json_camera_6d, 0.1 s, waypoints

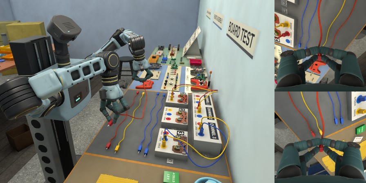R -88 102 749, 9 97 24, 79 8 -60, 0, tips 19 -4 109, 19 8 109, -19 15 131, -19 -8 128. L 31 -57 1081, 14 85 51, -98 17 -1, 0, tips 19 4 109, 19 -8 109, -19 -13 130, -19 10 128. Base. Camera 539, -1 -90 -43
{"right": {"position": [-0.088, 0.102, 0.749], "rotation": [0.601, -0.249, 0.760, 0.794, 0.076, -0.603], "gripper": 0.000, "thumb": [0.019, -0.004, 0.109], "index": [0.019, 0.008, 0.109], "middle": [-0.019, 0.015, 0.131], "ring": [-0.019, -0.008, 0.128]}, "left": {"position": [0.031, -0.057, 1.081], "rotation": [0.099, 0.499, -0.861, -0.985, 0.174, -0.013], "gripper": 0.000, "thumb": [0.019, 0.004, 0.109], "index": [0.019, -0.008, 0.109], "middle": [-0.019, -0.013, 0.130], "ring": [-0.019, 0.010, 0.128]}, "base": [0.000, 0.000, 0.000]}

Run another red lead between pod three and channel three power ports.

{"right": {"position": [-0.039, 0.050, 0.704], "rotation": [0.730, -0.444, 0.521, 0.609, 0.076, -0.789], "gripper": 0.000, "thumb": [0.019, -0.003, 0.108], "index": [0.019, 0.006, 0.107], "middle": [-0.019, 0.002, 0.126], "ring": [-0.019, 0.005, 0.122]}, "left": {"position": [0.093, -0.088, 0.984], "rotation": [0.231, 0.196, -0.953, -0.936, 0.311, -0.163], "gripper": 0.000, "thumb": [0.019, 0.003, 0.108], "index": [0.019, -0.005, 0.108], "middle": [-0.019, -0.003, 0.126], "ring": [-0.019, 0.000, 0.124]}, "base": [0.000, -0.001, 0.000]}
